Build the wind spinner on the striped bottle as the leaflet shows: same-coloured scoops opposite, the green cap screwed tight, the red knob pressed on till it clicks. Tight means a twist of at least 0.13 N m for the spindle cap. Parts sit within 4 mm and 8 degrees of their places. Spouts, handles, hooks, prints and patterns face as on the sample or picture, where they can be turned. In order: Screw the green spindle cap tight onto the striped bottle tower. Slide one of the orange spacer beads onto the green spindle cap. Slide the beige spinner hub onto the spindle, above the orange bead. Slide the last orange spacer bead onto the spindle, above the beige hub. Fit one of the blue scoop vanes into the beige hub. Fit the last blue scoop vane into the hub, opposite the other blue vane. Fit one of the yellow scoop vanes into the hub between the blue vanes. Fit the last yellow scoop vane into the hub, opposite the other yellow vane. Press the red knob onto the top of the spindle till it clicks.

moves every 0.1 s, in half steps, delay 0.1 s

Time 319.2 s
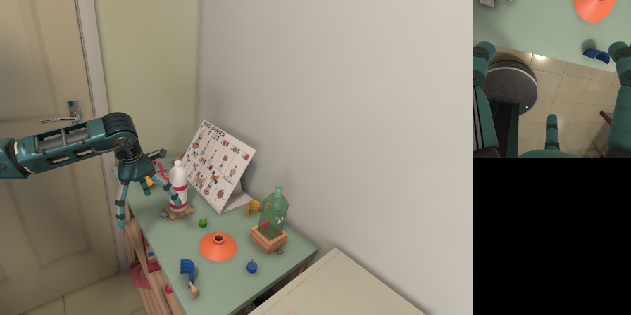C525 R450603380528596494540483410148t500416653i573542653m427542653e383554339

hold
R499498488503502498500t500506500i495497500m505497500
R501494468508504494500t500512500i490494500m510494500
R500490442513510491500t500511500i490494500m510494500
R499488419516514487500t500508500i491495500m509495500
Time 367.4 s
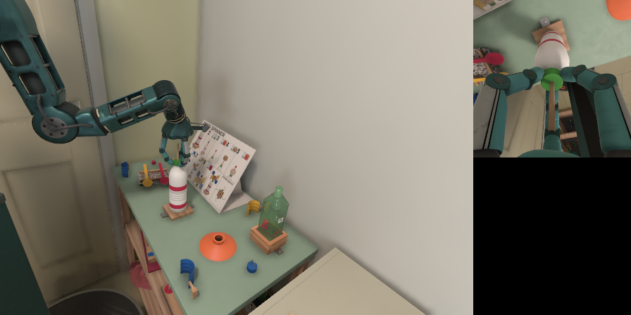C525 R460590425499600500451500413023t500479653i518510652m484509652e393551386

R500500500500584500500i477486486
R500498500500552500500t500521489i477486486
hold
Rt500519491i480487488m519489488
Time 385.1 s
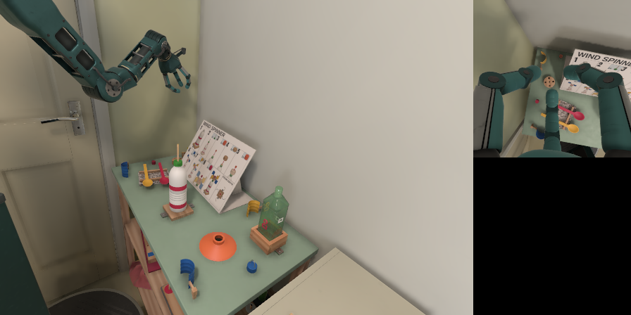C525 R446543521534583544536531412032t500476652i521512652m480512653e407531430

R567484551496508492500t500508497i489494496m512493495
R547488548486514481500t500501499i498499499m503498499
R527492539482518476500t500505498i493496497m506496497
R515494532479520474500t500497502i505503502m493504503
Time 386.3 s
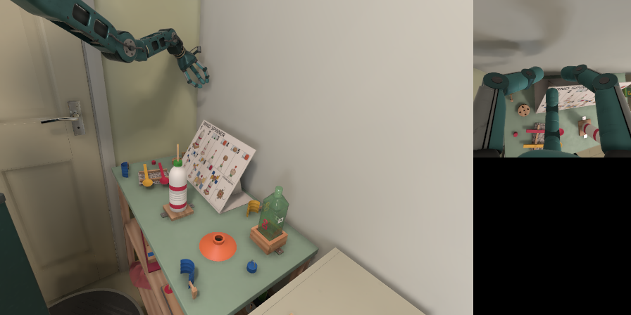C525 R464539537566574511518499402028t500478652i519511653m481511653e407506452

hold
hold
hold
R500504500
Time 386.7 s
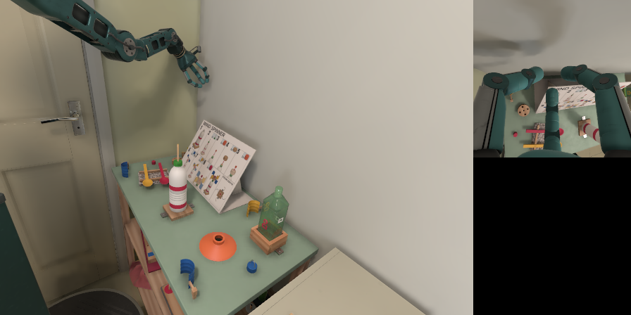C525 R464539537566575511517499402028t500478652i519511653m481511653e407506452

R500510500e500512500
R501518498e500520500
R501526498e500528500
R500532500e500532500
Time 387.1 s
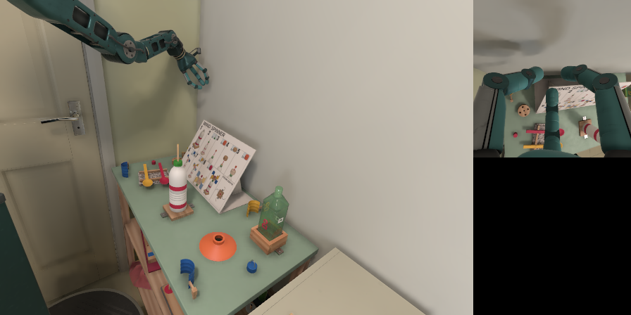C525 R464542537566575511518499402028t500478652i519511653m481511653e407509452

R500540500e500540500
R499544502e500544500
R500550500e500548500
R500556500e498548499
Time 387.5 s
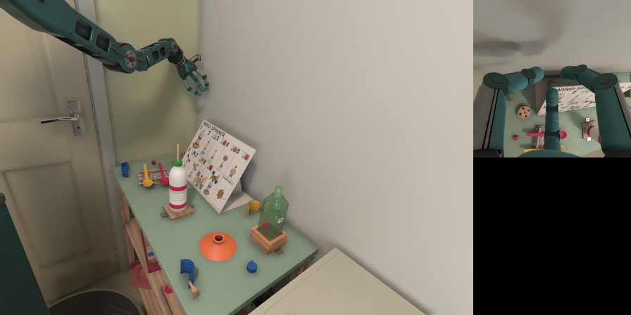C525 R464550537566575511518499402028t500478652i519511653m481511653e407518452

R500552500e498546499
R500548500e500544500
R500542500e500544500
R500542500e500544500
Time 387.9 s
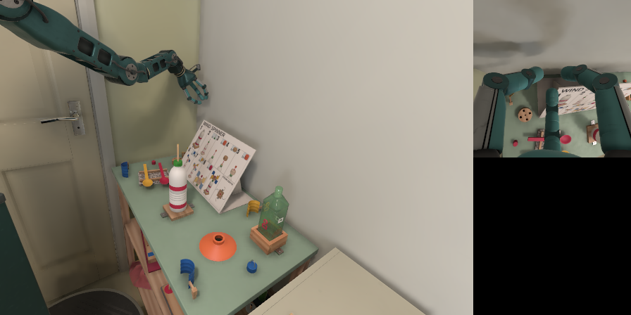C525 R464561537566575511518499402028t500478652i519511653m481511653e407528452

R500544500e500546500
R500546500e500546500
R500546500e500546500
R500542500e500546500
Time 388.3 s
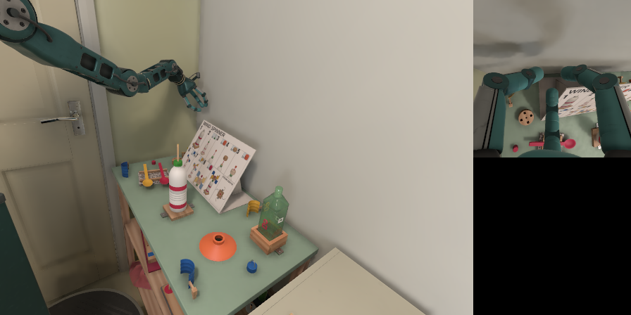C525 R464570537566575511518499402028t500478652i519511653m481511653e407537452

R500544500e500546500
R500546500e500546500
R500548500e500546500
R500546500e500546500
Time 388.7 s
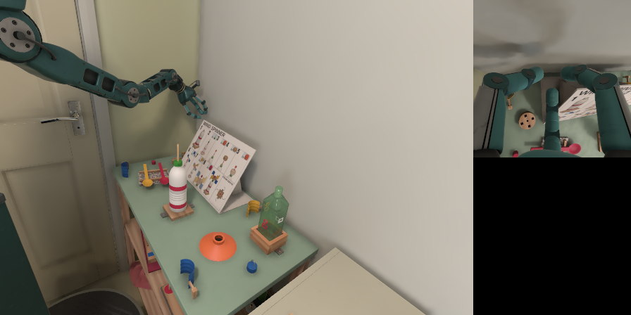C525 R464580537566575511518499402028t500478652i519511653m481511653e407547452

R500546500e500546500
R500542500e500546500
R498544499e500546500
R500542500e500544500
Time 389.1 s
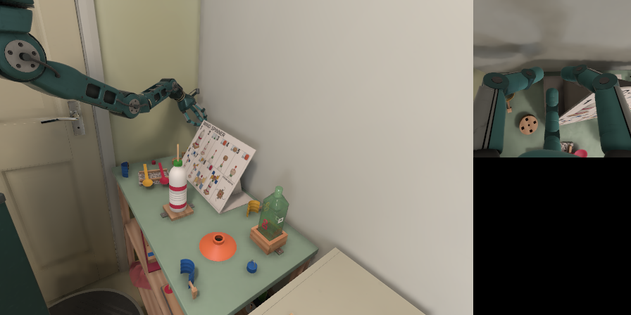C525 R464589537566575511518499402028t500478652i519511653m481511653e407557452

R500546500e500544500
R500546500e500546500
R500548500e500546500
R500546500e500546500
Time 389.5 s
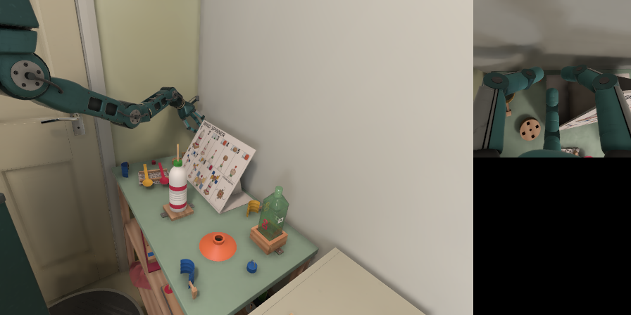C525 R464599537566575511518499402028t500478652i519511653m481511653e407566452

R500544500e500546500
R500544500e500546500
R500546500e500546500
R500546500e500546500
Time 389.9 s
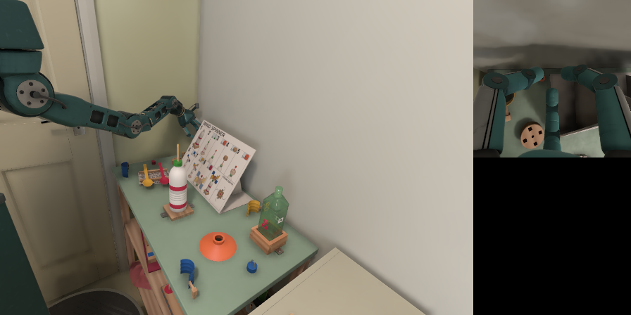C525 R464608537566575511518499402028t500478652i519511653m481511653e407576452

R500546500e500546500
R500546500e500546500
R500546500e500546500
R500546500e500546500
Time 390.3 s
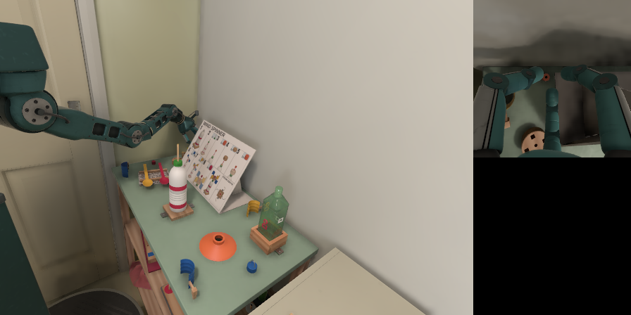C525 R464618537566575511518499402028t500478652i519511653m481511653e407585452

R500542500e500546500
R500534500e500544500
R500526500e500536500
R500520500e500526500
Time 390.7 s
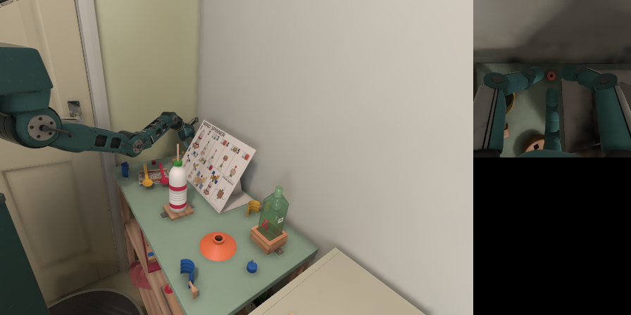C525 R464626537566575511518499402028t500478652i519511653m481511653e407594452

R500512500
R498506499
hold
hold
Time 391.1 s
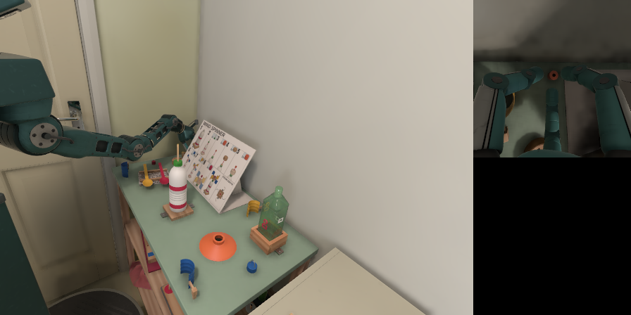C525 R464628537566575511518499402028t500478652i519511653m481511653e407596452

hold
Ri495497501
hold
Ri495497501
Ri493496499
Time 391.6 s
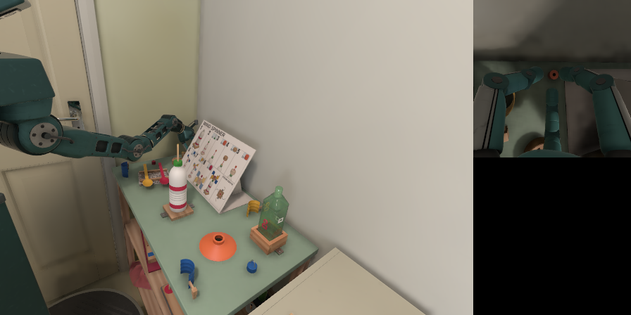C525 R464628537566575511518499402025t500478652i515509654m481511653e407596452

hold
hold
hold
hold
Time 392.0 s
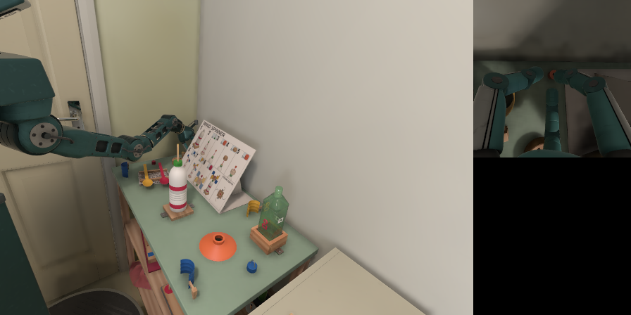C525 R464628537566575511518499402020t500478652i509505653m481511653e407596452

hold
R506504499497494498500
R514508497493486496500
R519510493491482496500
R519510493489478495500
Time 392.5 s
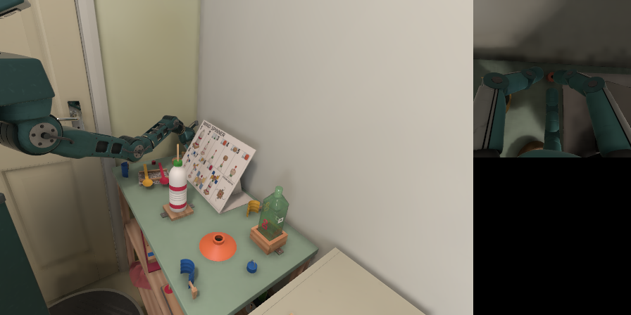C525 R466629537566574513525495403020t500478652i509505653m481511653e408596451

R519510493487476494500
R518512495487476494500
R516512494484476495500
R516510494484476495500
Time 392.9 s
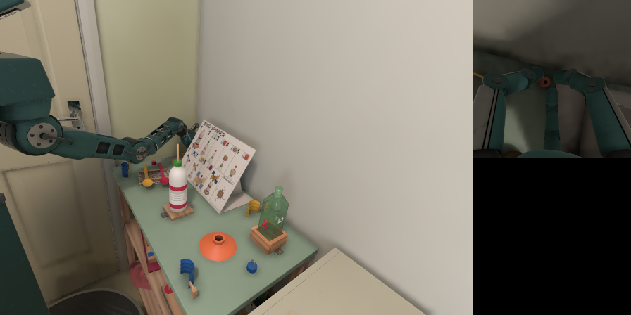C525 R470632535567572518541484410020t500478652i509505653m481511653e412596450

R512510496487476494500
R509510497489478495500
R507510497491482496500
R503508499492484497500
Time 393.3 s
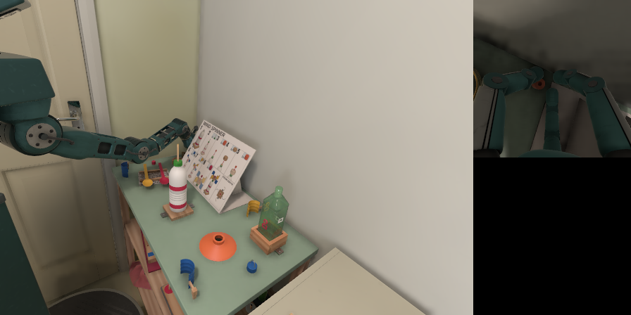C525 R472634535567571522553475419020t500478652i509505653m481511653e414596449

R501508498492488497500
R501506498494490498500
hold
R500502500
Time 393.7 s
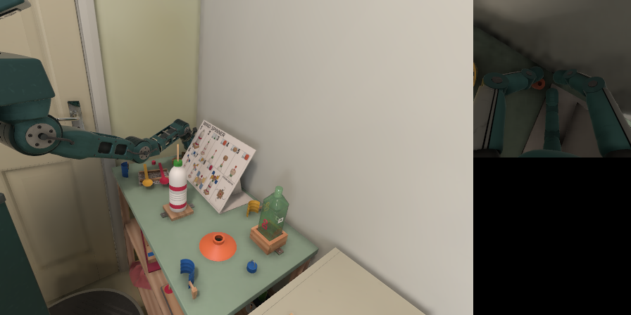C525 R472635535566571524559471424020t500478652i509505653m481511653e415595449

hold
hold
R500504500498496499500
R497506501497492498500
R497510501495492497500
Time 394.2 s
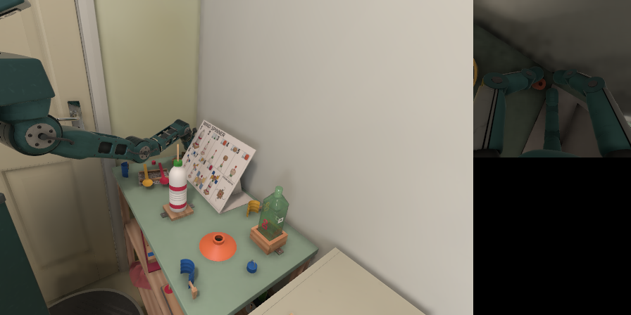C525 R472636535566571525561470426020t500478652i509505653m481511653e415595449

R497512501495492497500
R497512501495492497500
R496510499496494499500
R497506501
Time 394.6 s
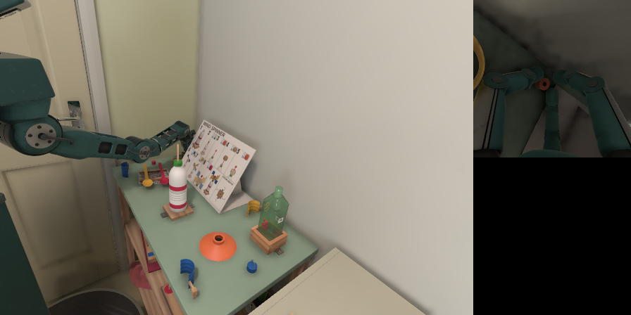C525 R471638535566571526564466431020t500478652i509505653m481511653e415595449

hold
R500500500
hold
Rt500502500i504502500m503498500
Rt500505500m505497500
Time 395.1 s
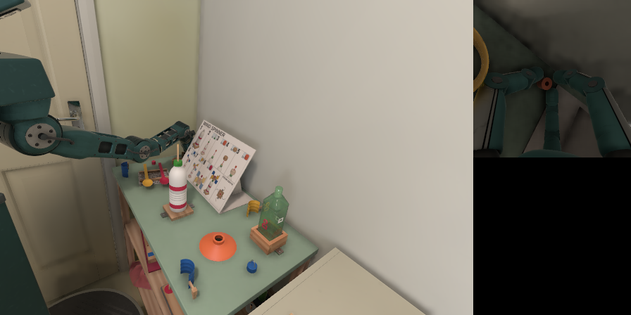C525 R471638535565571526564466431020t500478652i510506653m481511653e415595449

hold
Rt500505500m504498500
Rt500504498i493496497m506497497
Rt500508496i486492493m512493493
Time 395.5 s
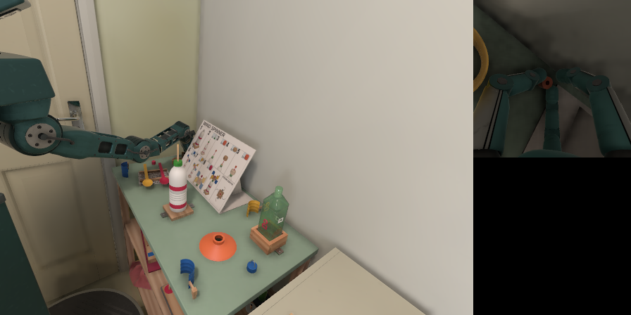C525 R471638535565571526564466431016t500483653i512507652m485509653e415595449

Rt500510494i484491491m515491491
R497494498500502500500i490494494m513492493
R495488497500504500500t500510495m514492492
R493482496500506500500t500511495i497498499m515491492
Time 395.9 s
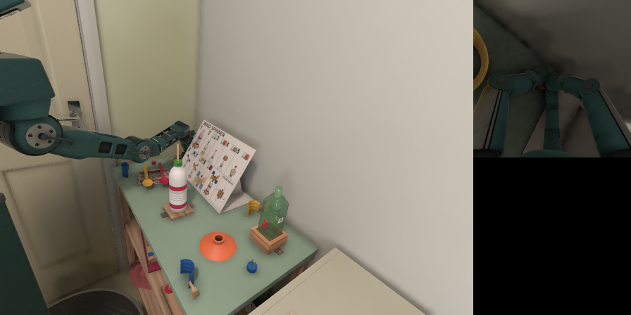C525 R471637535566571525563466430006t500484651i499500646m486508652e414595449

R493476496500508500500
R492470497500512500500
R493464500500516500500i499499499m513491492
R493460503500518500500t500506498i504502503m508494496
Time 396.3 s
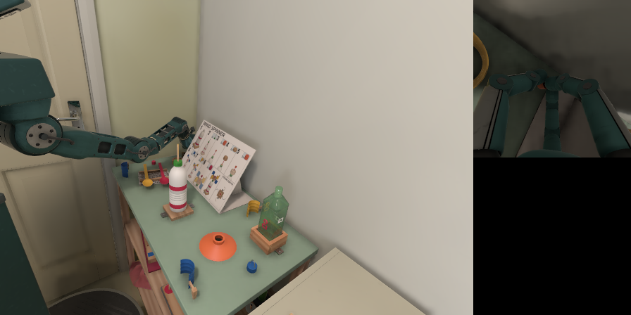C525 R469631534568571519557466425006t500484652i499499646m486508652e413594450

R494458506500520500500t500505498i505503503m507495496
R493460510500520500500m506495497
R492466512500518500500t500505498i502501501m504496498
R491472513500516500500t500504498m504496497
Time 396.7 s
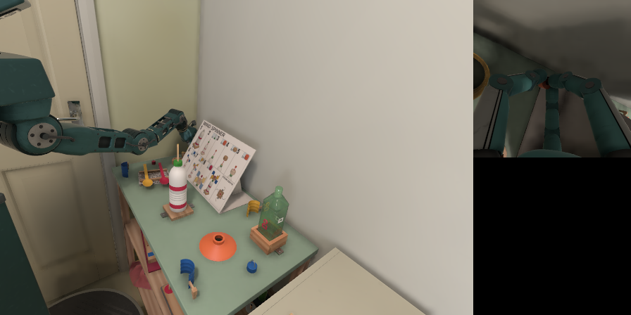C525 R468623535570571510546466418008t500483652i503502649m486508652e411587455

R490478512500514500500m504496497
Rm504496497
R498496503t500505498m505495498
Rt500506497i498499498m507494496
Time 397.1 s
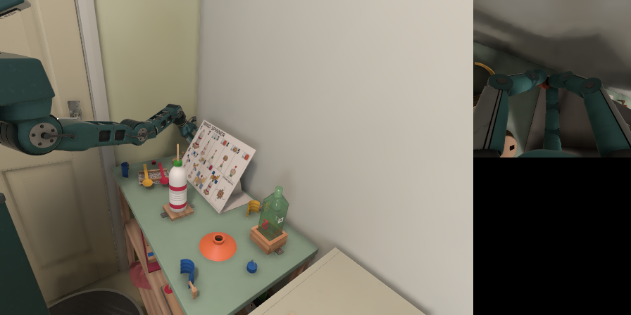C525 R467621537570571506541466415009t500483652i503502649m486508652e410581457

Rt500507497i497498498m508493496
Ri506503502
Ri506503502
hold
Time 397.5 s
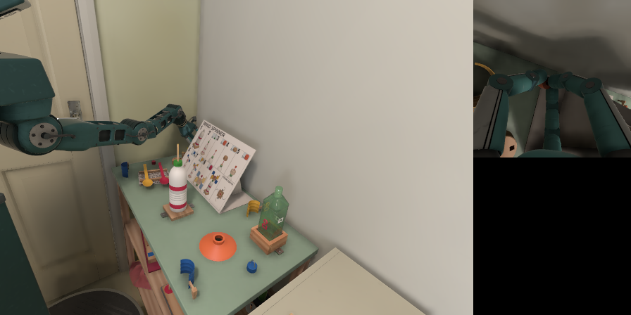C525 R467620537570571506541466415010t500483652i506503650m486508652e410580457

Ri506503502
Ri506503502
Ri506503502
Ri505503502
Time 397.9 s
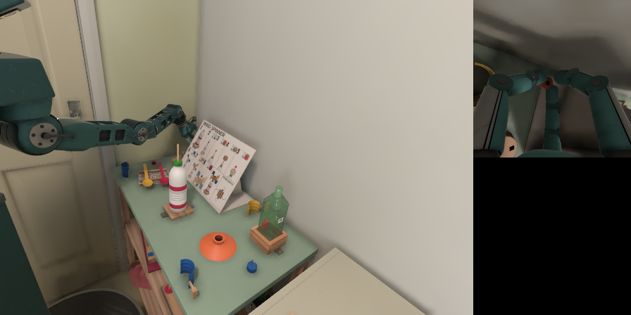C525 R467620537570571506541466415015t500483652i513507652m486508652e410581457

hold
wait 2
R500498500
R500492500
R500484500e500488500
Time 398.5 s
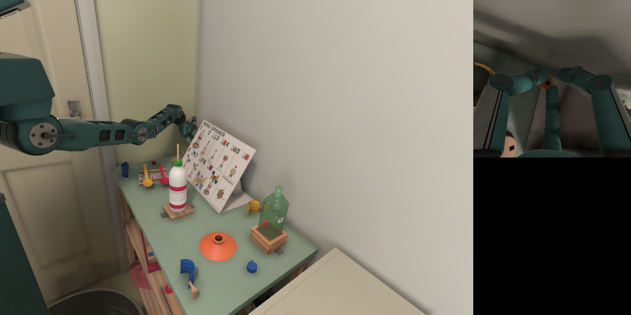C525 R467620537570571506541466415017t500483652i515509653m486508652e410580457

R500478500e500476500
R501472498e498468499
R499466497e498464499
R500458500e500458500
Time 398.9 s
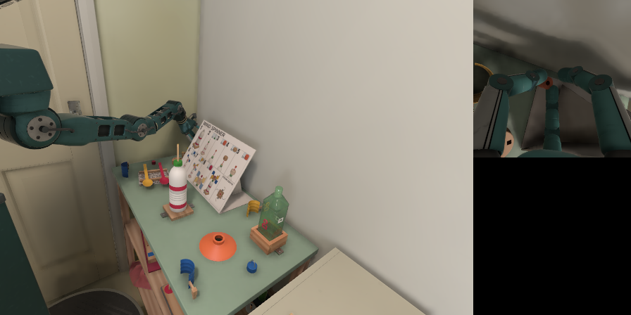C525 R467614537570571506541466415017t500483652i515509653m486508652e410574457

R500452500e499454502
R500446500e499452502
R500444500e499452502
R500452500e499454502
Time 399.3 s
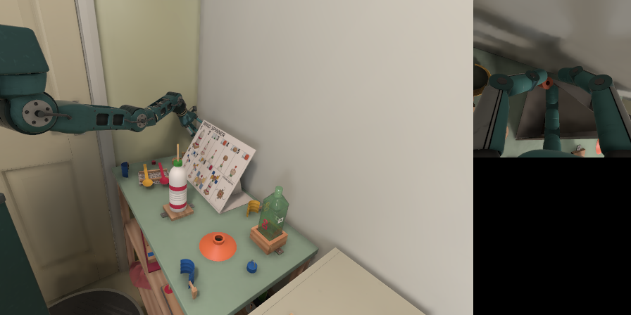C525 R467603537570571506541466415017t500483652i515509653m486508652e410565457

R500454500e499456502
R500458500e499458502
R500458500e498460499
R498462499e498460499
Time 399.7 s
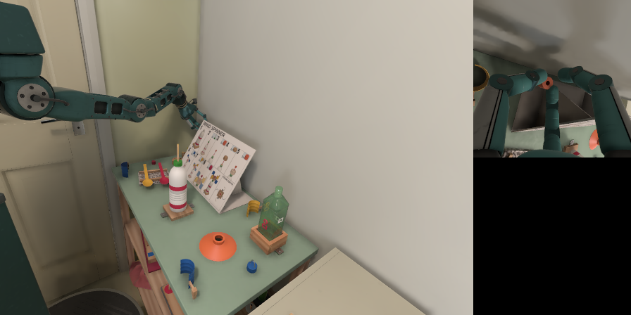C525 R467594537570571506541466415017t500483652i515509653m486508652e410556458

R500458500e498456499
R500456500e499454502
R500456500e500456500
R500456500e500456500
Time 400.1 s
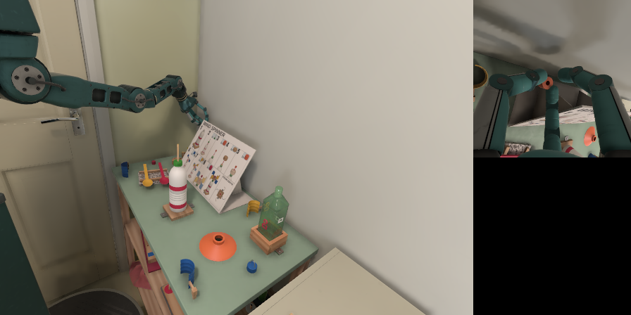C525 R467585537570571506541466415017t500483652i515509653m486508652e410547458

R500456500e500456500
R500454500e499456502
R500460500e500458500
R500460500e500460500
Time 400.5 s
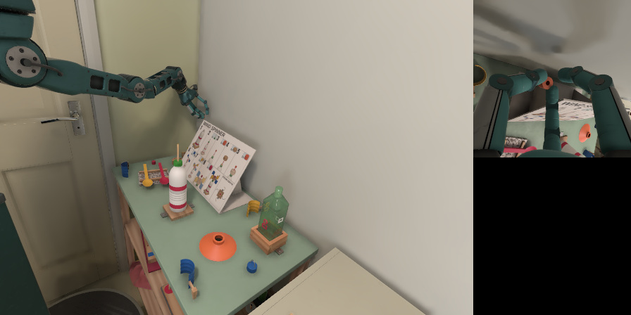C525 R467576537570571506541466415017t500483652i515509653m486508652e410538458

R500460500e500460500
R500460500e500460500
R500460500e498460499
R500460500e498460499
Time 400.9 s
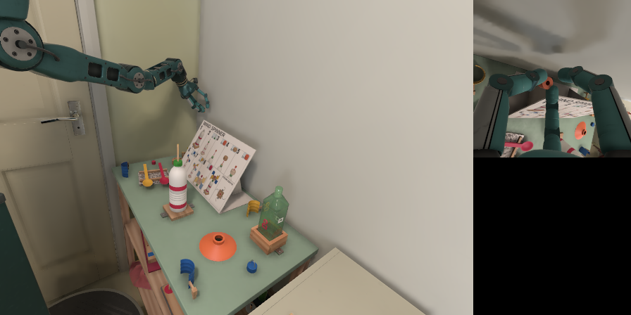C525 R467568537570571506541466415017t500483652i515509653m486508652e410529458

R500460500e498460499
R500462500e498460499
R500458500e500458500
R501458498e500460500
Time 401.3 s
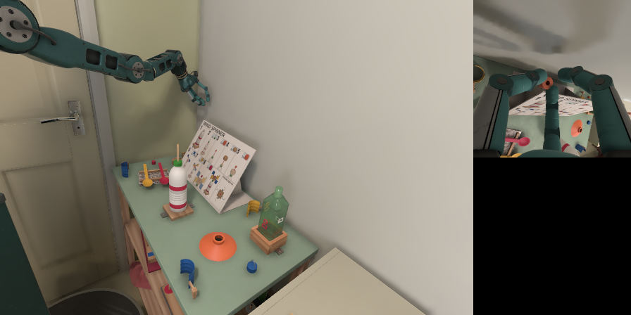C525 R467559537570571506541466415017t500483652i515509653m486508652e410521458

R501456498e500460500
R498458499e500458500
R500456500e497454501
R500454500e499454502
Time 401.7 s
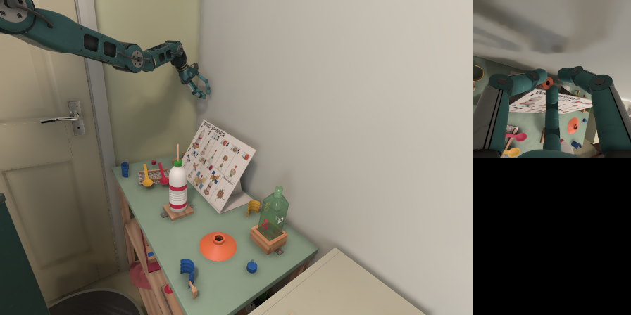C525 R467550537570571506541466415017t500483652i515509653m486508652e410512457

R500458500e499456502
R500456500e499456502
R500456500e499456502
R500456500e499458502
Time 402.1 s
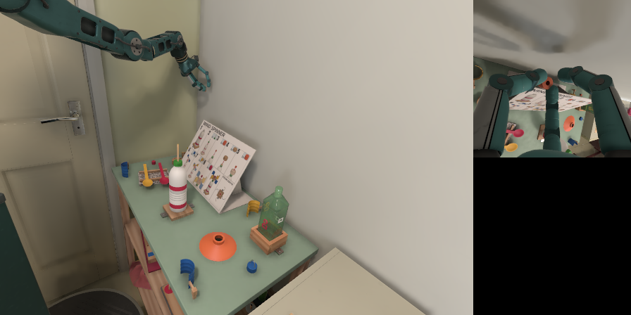C525 R467541537570571506541466415017t500483652i515509653m486508652e410503458

R500460500e499460502
R500462500e497460501
R500466500e498460499
R498474499e498466499
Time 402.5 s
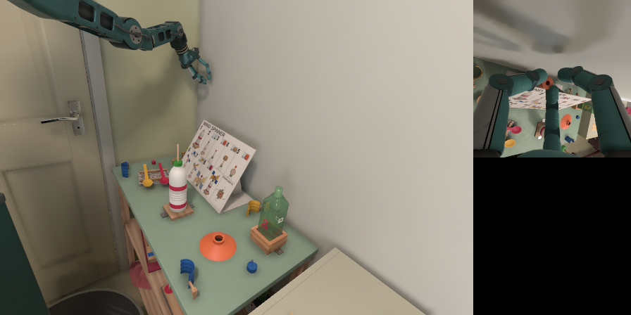C525 R467533537570571506541466415017t500483652i515509653m486508652e410494457

R498482499e497478501
R500490500e499488502
hold
hold
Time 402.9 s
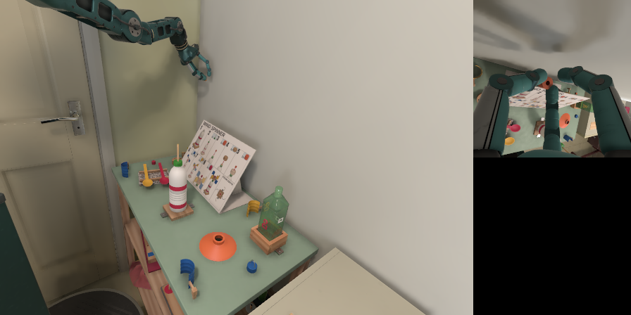C525 R467531537570571506541466415017t500483652i515509653m486508652e410491457

hold
hold
R502480494501500503500
R502466487504502508500
R504470472511502517500
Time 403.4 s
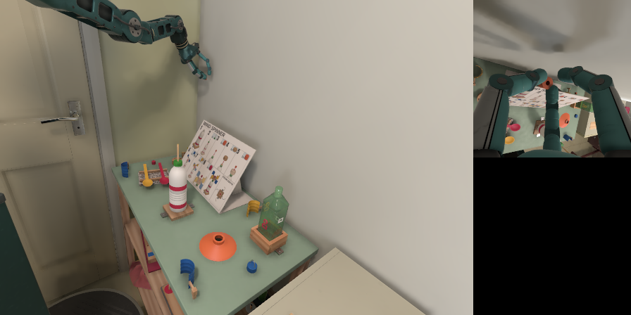C525 R467528536568573506542468415017t500483652i515509653m486508652e411492457

R505486453515500524500
R503498430520496528500
R500504416523494527500
R498512401524496525500
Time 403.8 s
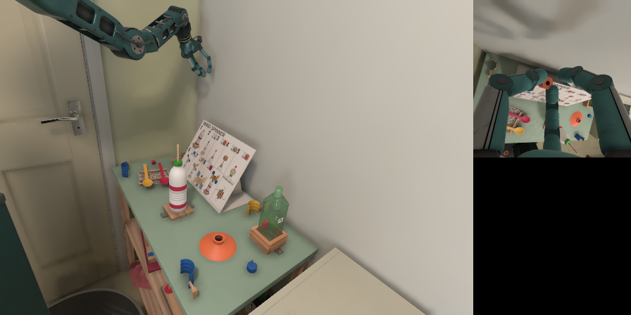C525 R467527523554582519548488413017t500483652i515509653m486508652e416509446

R498516394523498523500
R500522390521504519500
R503524390518510517500
R503528390515514514500
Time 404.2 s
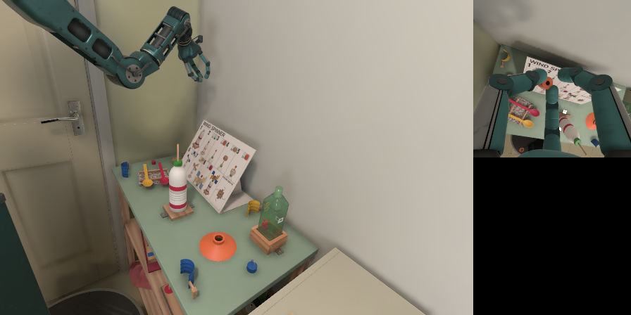C525 R467530502543585531546509412017t500483652i515509653m486508652e419526429

R502530391511516512500
R499530392505518511500
R498530394500520507500
R495530394495522504500
